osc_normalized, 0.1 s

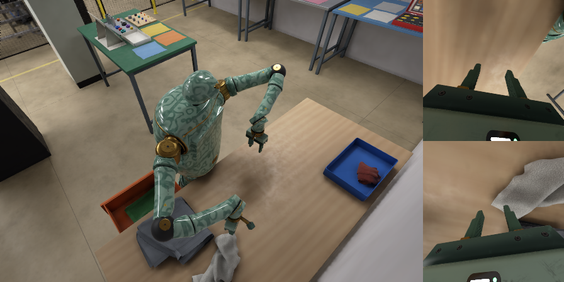R 410 -293 874, 0 -4 -100, 9 -100 4, 44. L 336 148 945, 0 0 -100, -97 24 0, 55. Base. Camera 586 -678 1975, -36 55 -75, 87 48 -6

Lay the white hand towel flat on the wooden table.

[0.001, -0.003, -0.018, 0.000, 0.000, 0.000, 0.20, 0.000, 0.000, 0.000, 0.000, 0.000, 0.000, 0.00, 0.000, 0.000, 0.000]
